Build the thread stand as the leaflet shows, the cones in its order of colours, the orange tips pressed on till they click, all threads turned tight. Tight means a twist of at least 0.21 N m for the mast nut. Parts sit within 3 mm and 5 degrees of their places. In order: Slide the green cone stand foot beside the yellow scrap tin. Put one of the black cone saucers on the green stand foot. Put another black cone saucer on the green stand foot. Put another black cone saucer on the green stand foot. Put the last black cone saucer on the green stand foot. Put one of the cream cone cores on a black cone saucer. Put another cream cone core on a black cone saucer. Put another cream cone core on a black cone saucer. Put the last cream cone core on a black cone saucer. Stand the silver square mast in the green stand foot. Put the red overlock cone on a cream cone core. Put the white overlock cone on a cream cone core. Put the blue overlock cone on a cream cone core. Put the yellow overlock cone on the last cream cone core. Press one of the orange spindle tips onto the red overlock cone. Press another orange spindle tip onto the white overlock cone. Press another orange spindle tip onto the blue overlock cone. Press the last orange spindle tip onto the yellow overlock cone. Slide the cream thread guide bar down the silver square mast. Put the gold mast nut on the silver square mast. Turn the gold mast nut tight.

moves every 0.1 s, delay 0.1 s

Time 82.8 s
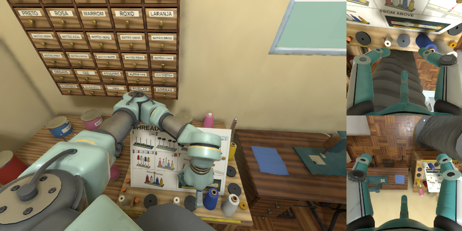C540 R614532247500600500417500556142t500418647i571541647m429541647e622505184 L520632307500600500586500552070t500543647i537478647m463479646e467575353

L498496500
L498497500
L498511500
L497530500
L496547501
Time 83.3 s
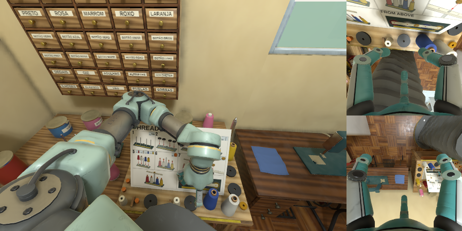C540 R614532247500600500417500556142t500418647i571541647m429541647e622505184 L520633307500600500586500552070t500543647i537478647m463479646e466575353

L496554501
L496552501501501499500
L497546500
L497537499
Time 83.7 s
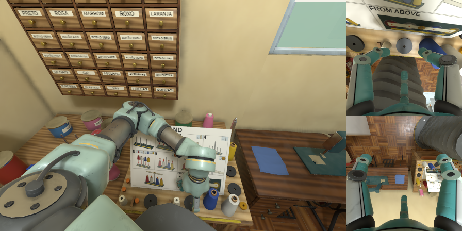C540 R614532247500600500417500556142t500418647i571541647m429541647e622505184 L519649308499600500586501551070t500543647i537478647m463479646e463585350

L498528499
L498516499
L499507500
hold
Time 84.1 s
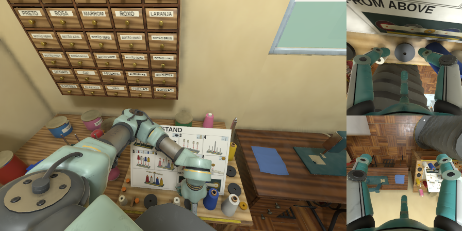C540 R614532247500600500417500556142t500418647i571541647m429541647e622505184 L519659308500600500586500551070t500543647i537478647m463479646e462591348

hold
hold
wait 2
Le504492503
Le510480507
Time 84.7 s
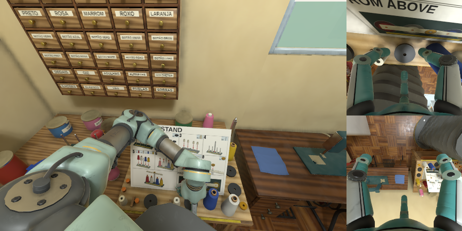C540 R614532247500600500417500556142t500418647i571541647m429541647e622505184 L519660308500600500586500551070t500543647i537478647m463479646e461592348

Le517468511
Le522460512
Le525457511
Le527457508
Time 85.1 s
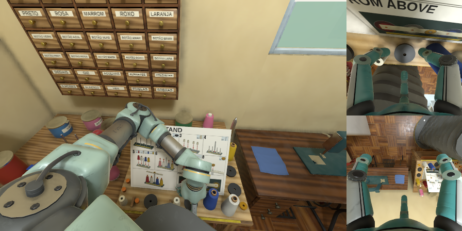C540 R614532247500600500417500556142t500418647i571541647m429541647e622505184 L519660308500600501586499551070t500543647i537478647m463479646e466584350

Le529457505
Le531457502
Le533457499
Le536455496
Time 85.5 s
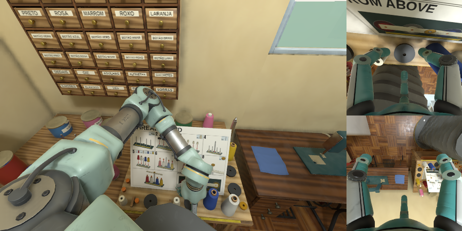C540 R614532247500600500417500556142t500418647i571541647m429541647e622504184 L519660308501600501586499551070t500543647i537478647m463479646e478566353

Le538457492
Le538459489
Le529470490
hold
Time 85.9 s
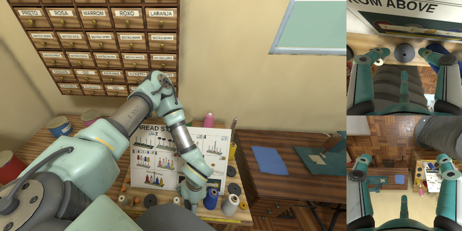C540 R614532247500600500417500556142t500418647i571541647m429541647e622504184 L519660308501600501586499551070t500543647i537478647m463479646e487556351

hold
hold
hold
hold
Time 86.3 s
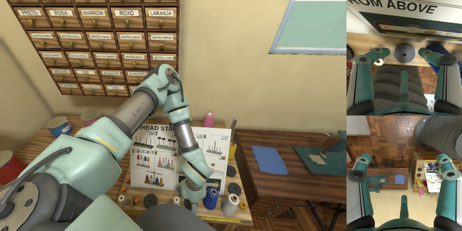C540 R614532247500600500417500556142t500418647i571541647m429541647e621504185 L518659308500600501586499551070t500543647i537478647m463479646e491551349

hold
L499501499
L499503499
L499506499e499508501
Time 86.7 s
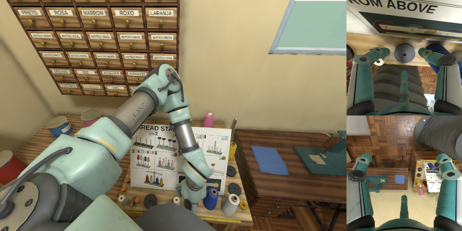C540 R614532247500600500417500556142t500418647i571541647m429541647e621504184 L519660308500600500586500551070t500543647i537478647m463479646e491552349

L499507499e498510502
L499507500500499500500e496511502
L499506500e495511502
L499507499e497511501
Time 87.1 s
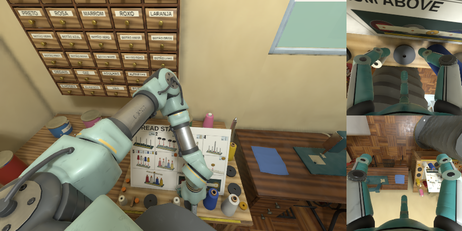C540 R614532247500600500417500556142t500418647i571541647m429541647e622504184 L519662308500600500586500551070t500543647i537478647m463479646e490554349

L499506499499500500500e495512501
L499507499e496511501
L499507500e495512501
L499507500500500500500e495512501
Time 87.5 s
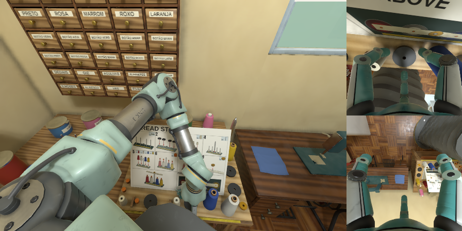C540 R614532247500600500417500556142t500418647i571541647m429541647e622504184 L519665308500600500586500551070t500543647i537478647m463479646e489558350

L498506500e495511501
L498506499e497510500
L498506499e497510500
L499499499e501499500
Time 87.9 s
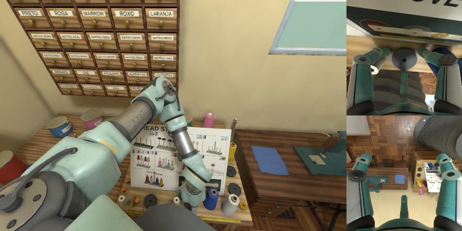C540 R614532247500600500417500556142t500418647i571541647m429541647e622505184 L519667308500600500586500552070t500543647i537478646m463479646e488562350

Le500500500
hold
hold
hold
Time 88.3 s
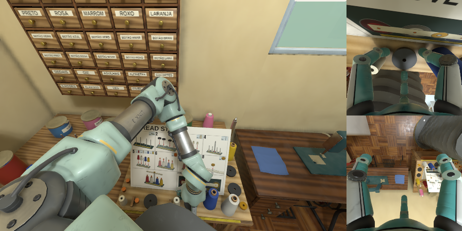C540 R614532247500600500417500556142t500418647i571541647m429541647e622505184 L519667308500600500586501551070t500543647i538478647m463479646e488562350

hold
Lt500497500i498502500m502501500
Lt500495500i496503500m504502500
L499499500t500495500
Lt500494500i496502500m504502500
Lt500494500i495502500m504502500
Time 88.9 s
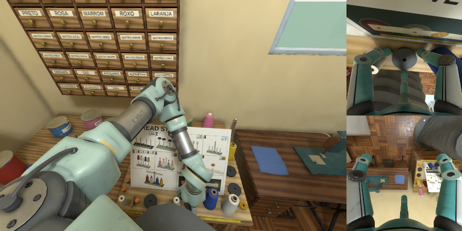C540 R614532247500600500417500556142t500418647i571541647m429541647e622505184 L519667308500600500586500551064t500539647i536480647m465480646e488562350

Lt500494500i495502500m504502500
Lt500494500i496502500m504502500
Lt500494500i496503500m504502500
Lt500499499i496503500m499500500
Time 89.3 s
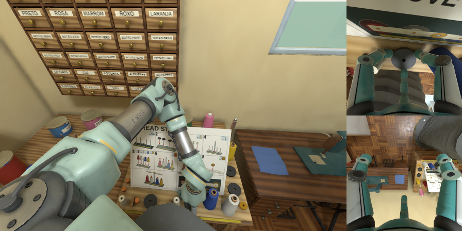C540 R614532247500600500417500556142t500418647i571541647m429541647e622505184 L519667308500600500586500551054t500533647i531482647m469482646e487562350

Lt500496498i496502499m503502499
Lt500493498i492504498m508505498
Lt500491497i492504497m509505497
Lt500492498i492505497
